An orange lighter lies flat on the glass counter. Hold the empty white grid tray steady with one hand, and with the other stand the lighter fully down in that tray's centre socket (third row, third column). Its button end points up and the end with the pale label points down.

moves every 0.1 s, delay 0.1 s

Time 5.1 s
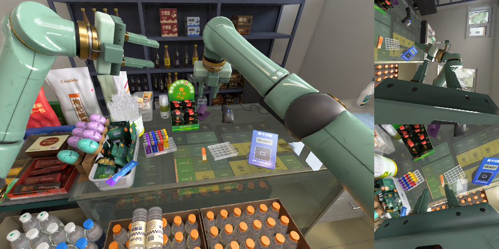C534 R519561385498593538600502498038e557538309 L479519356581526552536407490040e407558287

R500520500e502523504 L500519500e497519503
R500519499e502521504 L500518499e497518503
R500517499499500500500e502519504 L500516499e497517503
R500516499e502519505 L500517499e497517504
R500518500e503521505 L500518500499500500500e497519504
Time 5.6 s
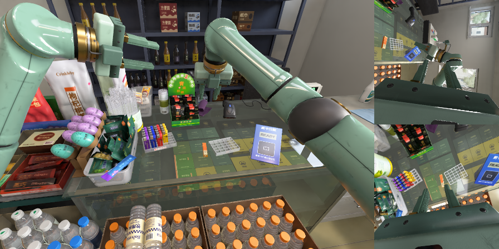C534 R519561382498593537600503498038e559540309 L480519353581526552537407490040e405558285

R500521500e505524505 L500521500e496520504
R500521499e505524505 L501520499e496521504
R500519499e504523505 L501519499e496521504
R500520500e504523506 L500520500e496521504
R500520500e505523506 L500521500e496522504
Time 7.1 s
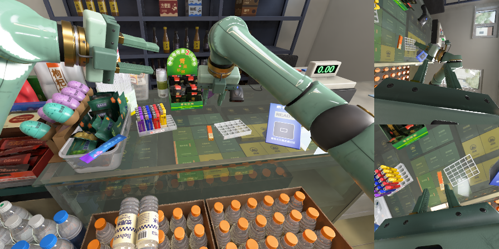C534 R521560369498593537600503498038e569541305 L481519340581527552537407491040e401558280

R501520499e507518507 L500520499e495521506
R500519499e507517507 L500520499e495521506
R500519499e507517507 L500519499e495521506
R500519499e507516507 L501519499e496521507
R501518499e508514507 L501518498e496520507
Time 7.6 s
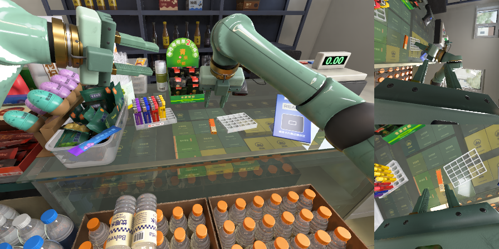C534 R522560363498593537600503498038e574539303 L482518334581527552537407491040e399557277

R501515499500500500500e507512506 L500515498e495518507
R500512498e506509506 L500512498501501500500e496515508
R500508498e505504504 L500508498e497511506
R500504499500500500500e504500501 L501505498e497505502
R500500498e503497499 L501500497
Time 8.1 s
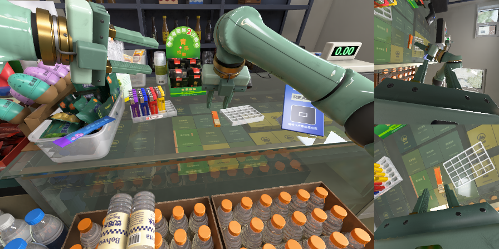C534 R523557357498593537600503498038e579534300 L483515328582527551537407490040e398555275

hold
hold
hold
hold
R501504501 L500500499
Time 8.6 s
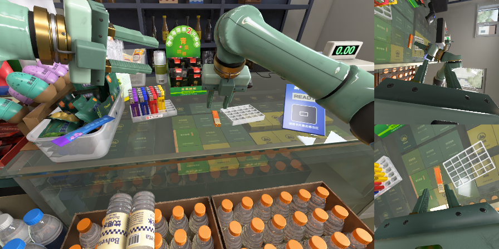C534 R523557357498593537600503498038e579533300 L483515327582527551537407490040e397555275

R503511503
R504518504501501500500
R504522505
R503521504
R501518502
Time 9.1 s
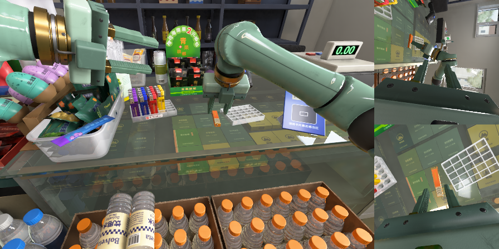C534 R524564359499592538600503497038e581537300 L483515327582527551537407490040e397555275

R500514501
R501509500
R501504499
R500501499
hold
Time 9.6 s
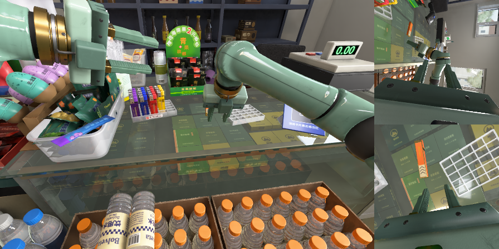C534 R525570359499592538600503497038e581542299 L483515328582527551537407490040e397555275

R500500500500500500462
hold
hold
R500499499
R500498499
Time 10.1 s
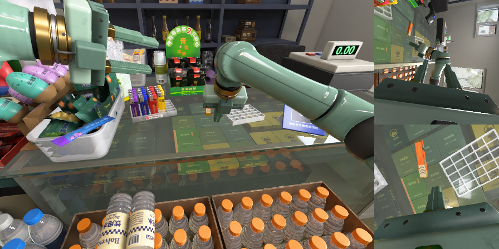C534 R525571360499592538600503497000e581542299 L483515328582527551537407490040e397555275

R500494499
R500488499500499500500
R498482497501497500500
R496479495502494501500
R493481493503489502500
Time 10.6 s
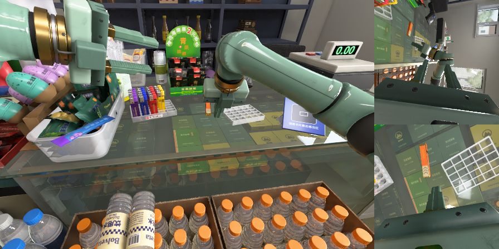C534 R524565359497592539600503501000e581539299 L483515328582527551537407490040e397555275

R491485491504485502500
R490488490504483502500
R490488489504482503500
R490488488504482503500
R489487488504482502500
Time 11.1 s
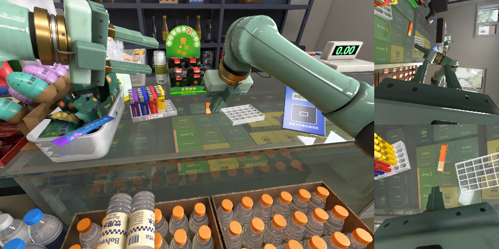C534 R519557354481589542595506530000e584540298 L483515328582527551536407490040e397555275

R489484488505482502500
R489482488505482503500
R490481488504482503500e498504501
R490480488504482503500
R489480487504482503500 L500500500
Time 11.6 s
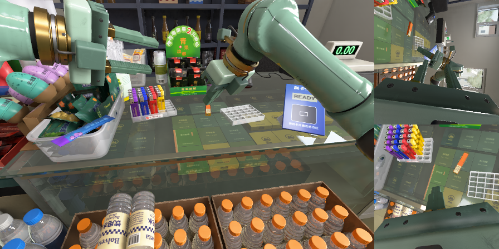C534 R513549349465584540581506558000e586542298 L483515328582527551537407490040e397555275

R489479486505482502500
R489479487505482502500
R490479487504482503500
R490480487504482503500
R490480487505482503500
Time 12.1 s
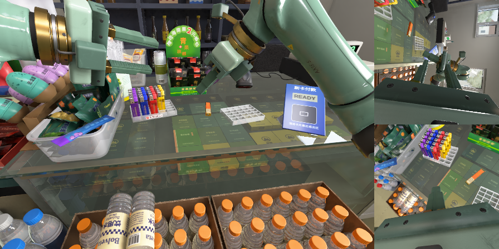C534 R507537341447579531553503584000e584541298 L483515328582527551537407490040e397555275

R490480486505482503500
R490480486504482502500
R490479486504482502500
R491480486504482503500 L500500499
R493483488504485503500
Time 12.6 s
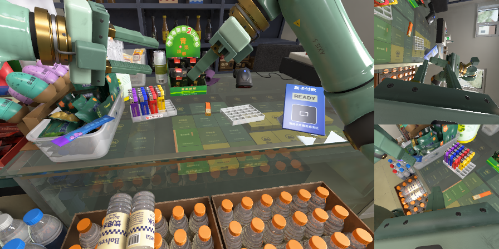C534 R501526334435574517521497598000e580538300 L483515328582527551537407490040e397555275

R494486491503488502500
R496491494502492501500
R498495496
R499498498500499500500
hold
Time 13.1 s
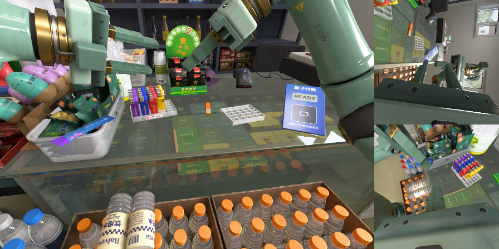C534 R499521331431572509506493600000e577535301 L483515328582527551537407490040e397555275

hold
hold
R502501502499503500538
R503504505499506500500e502504500
R504507510498511499500e502505500
R505510514496515498500
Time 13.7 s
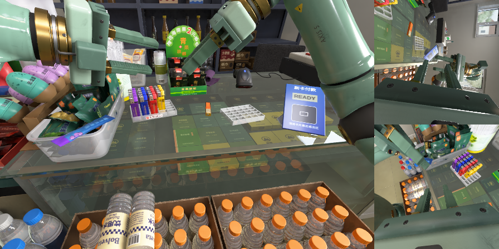C534 R499522332432572511510494599038e577536301 L483515328582527551537407490040e397555275

R506511515496517498500
R507512516496517498500
R508513517496518497500
R508512517496518497500
R508512517496518498500
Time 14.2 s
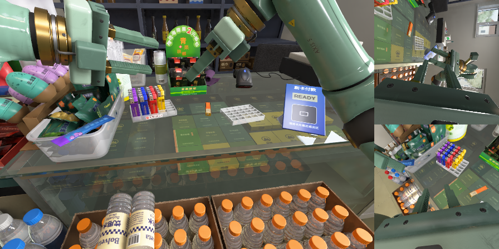C534 R503529341441576525540501592038e579536300 L483515328582527551537407490040e397555275

R508512517495518498500
R508513516495518498500
R508512516496518497500
R508512516496518497500e496499501
R508512516496518498500
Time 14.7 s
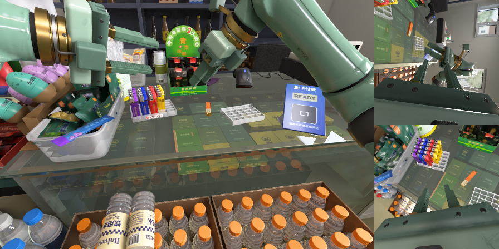C534 R507536350455581536568506573038e580535300 L483515328582527551537407490040e397555275

R508513516496518498500
R508512515496518498500
R508512515496518497500
R508513515496518497500
R509512515496518498500
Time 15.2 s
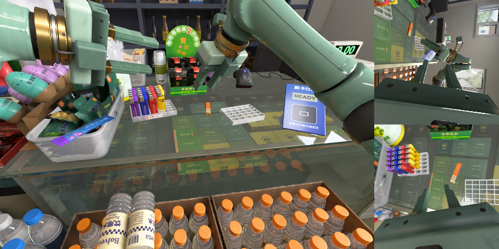C534 R512543359472586542589507545038e577533300 L483515327582527551537407490040e397555275

R509512515496518498500
R508512514496518498500
R508512514496518498500
R508513514496517497500
R508514514496516497500
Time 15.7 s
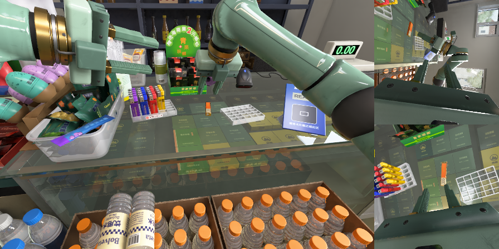C534 R517550368490590541599506511038e571531301 L483515328582527551537407490040e397555275

R506518512497513498500
R504521510498509499500
R502522508
R501518505500501500500
R500511502
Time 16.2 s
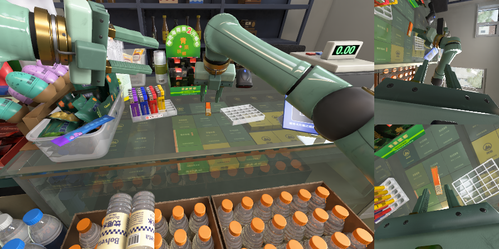C534 R520561374501593537600503491038e564533302 L483515327582527551537407490040e397555275

R500505501
hold
hold
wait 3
R500498498
hold
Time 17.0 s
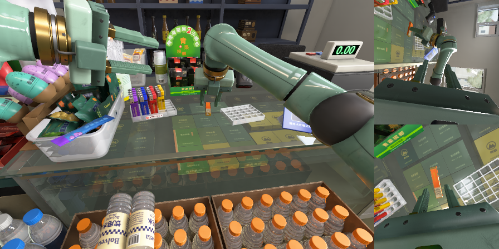C534 R520564375501593537600503491038e564535302 L483515327582527551537407490040e397555275

hold
hold
R501503502501501500500
R501506504
R501510503
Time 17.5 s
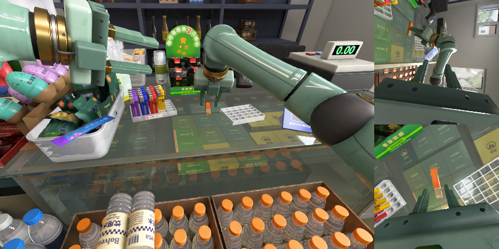C534 R520565375501592538599503490038e565535303 L483515328582527551537407490040e397555275

R500512502
R500511501
R500507500
R500503500
hold
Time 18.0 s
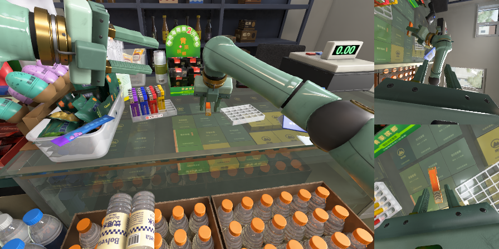C534 R520570376501592538599503490038e565538303 L483515327582527551537407490040e397555275

R500500499
R500500499500500500462
R500499499
hold
hold
R500498499
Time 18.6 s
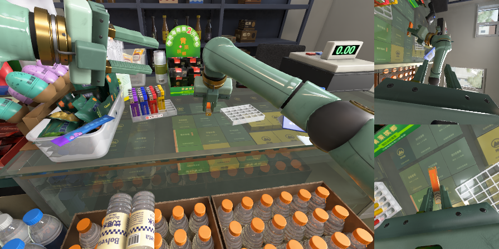C534 R520570376501592538599503490018e564538303 L483515327582527551537407490040e397555275

R500494499 L501499499501499500500
R500488499
R499482497501497500500 L500499499500500500500
R497479494502494501500
R496481489503490501500
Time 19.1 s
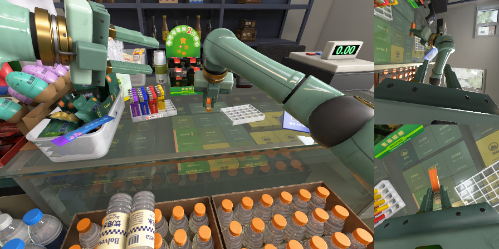C534 R519565376500592539600503493018e564536303 L483515328581526552537407490040e397555275

R494485486503486502500
R493488484503483502500
R492489483504483502500
R492489483504483502500
R492489483504482502500
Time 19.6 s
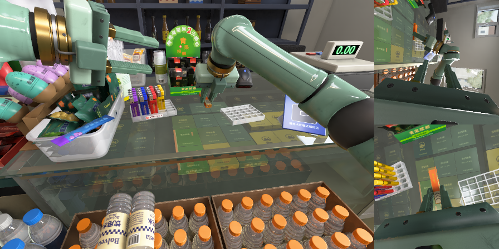C534 R516558369487589543598506518018e573537301 L483515328581526552537407490040e397555275

R492487483504482503500
R492485483504483503500
R492483482504483502500
R492481482504482502500
R492481482504482502500
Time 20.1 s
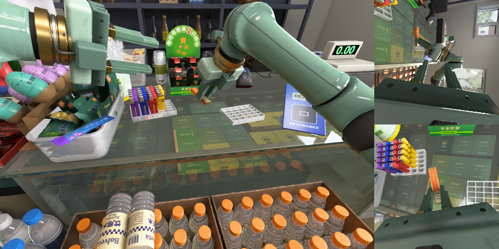C534 R511550359467585542585507552018e579539300 L483515328581526552537407490040e397555275

R492481482504483502500
R492481482504483503500
R492481482504483503500
R493482482504483502500
R493481481505482502500
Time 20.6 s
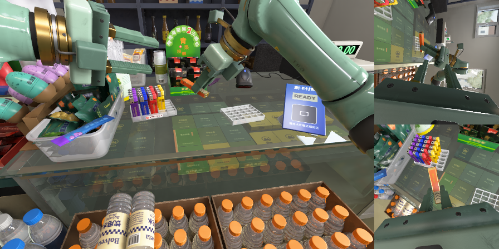C534 R506540350451580535563505577018e582538299 L483515328581526552537408490040e397555275

R493481481505482502500 L500499498
R493481481504483502500
R492481481504483502500
R493481481504483502500
R493481481504483503500
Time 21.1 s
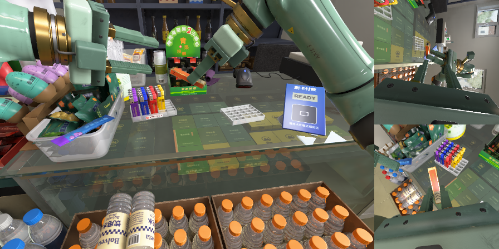C534 R502530340438575523534499594018e581537299 L483515327581526552537408490040e397555275

R493482481504483503500
R494485483503485502500
R496487487503488501500
R497491491502493501500
R499495495501496501500
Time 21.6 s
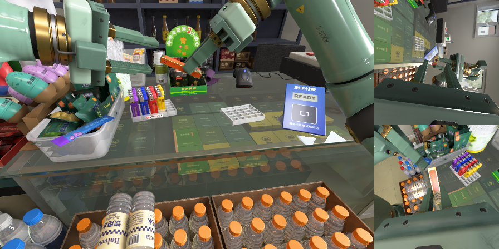C534 R499521332431572510508494599018e579534300 L483515327581526552537408490040e397555275

Re497502501
L501499500
hold
hold
L506500501
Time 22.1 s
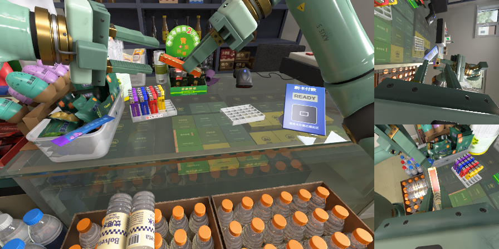C534 R499521331431571509506494600018e578534300 L483515328581526552537408490040e397555275

L512501503
L516503506
L517504508
L514503507500500499500
L509502505
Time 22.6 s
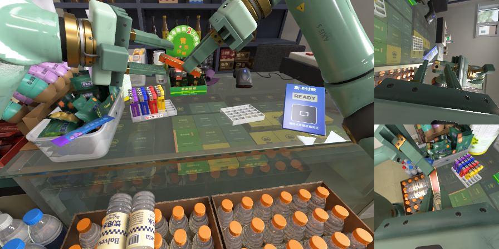C534 R499521331431572509506494600018e578534300 L490516331582526552536407490040e402555278

L505501502
hold
hold
L500499499500500500460
hold
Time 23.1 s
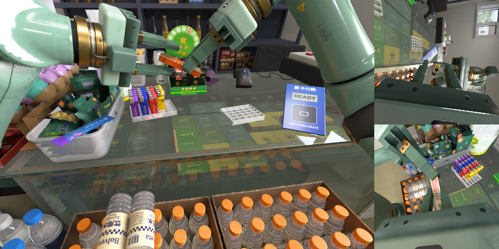C534 R499521331431572509506494600018e578534300 L492517332582526552536407490040e404555279

hold
R499500499500500500500 L500498498
R499500499500500500523
hold
hold
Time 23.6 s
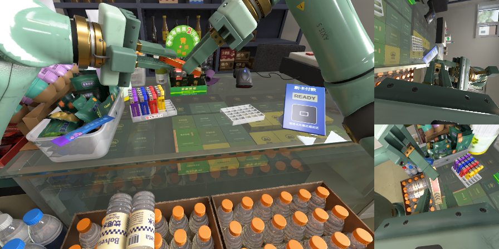C534 R499521331431572509506494600041e578534300 L492517332582526552536407490011e404555279

hold
R501499499
R505495499
R510489498
R517484498500500498500
R522485500500499496500
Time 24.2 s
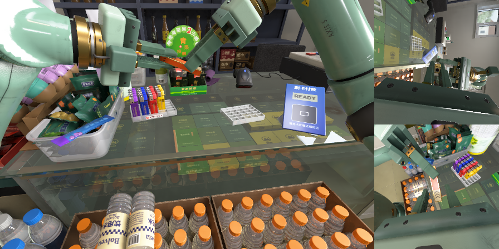C534 R501519331431572509506493600041e579533300 L492517332582526552536407490011e404555279

R521495505501498491500 L500500499502502502500
R518507511501497487500 L501501499503505504500
R514515514502497484500 L501502498505508506500
R513520515502497483500 L501503497507510508500
R514521516502497482500 L501503497509512509500
